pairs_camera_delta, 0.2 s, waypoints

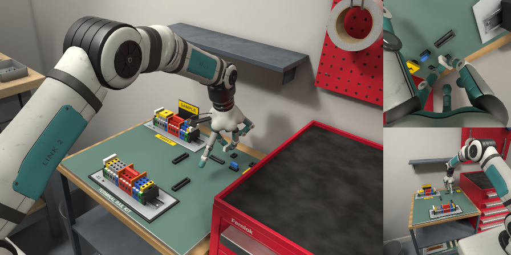R 112 47 1064, 16 73 67, 65 -59 49, 104, tips 0 -126 121, 10 -3 149, 16 22 108, -16 22 108, -11 -3 149. Base. Camera 650, 3 -86 -50

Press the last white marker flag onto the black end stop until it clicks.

position x=-44 y=+8 z=-41 rotation rx=-0.2 ry=-0.1 rz=+0.1 grip=-1 thumb thumb_x=+0 thumb_y=+0 thumb_z=+0 index index_x=-7 index_y=+0 index_z=-3 middle middle_x=+0 middle_y=+0 middle_z=+0 ring ring_x=+0 ring_y=+0 ring_z=+0 little little_x=+7 little_y=+0 little_z=-3 | base forward=+0 left=+0 turn_left=+0.0
